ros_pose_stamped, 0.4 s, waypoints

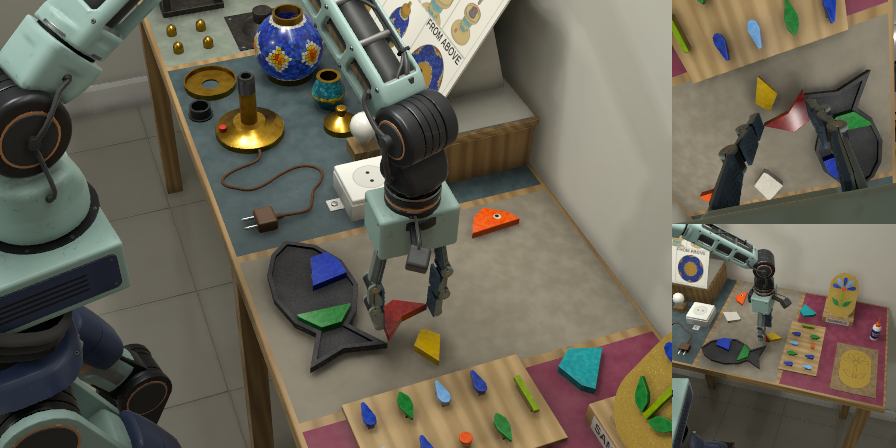R 385 -296 65, 1 -1 -100, -97 24 -1, 63. Camera -96 -925 959, 37 62 -69, 86 -52 0
pose: {position: {x: 0.3849, y: -0.2960, z: 0.0648}, orientation: {x: -0.615, y: 0.788, z: -0.007, w: 0.003}}
gripper: {position: 0.0628}

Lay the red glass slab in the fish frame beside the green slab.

pose: {position: {x: 0.3171, y: -0.2764, z: 0.0596}, orientation: {x: -0.458, y: 0.889, z: -0.001, w: 0.000}}
gripper: {position: 0.0530}
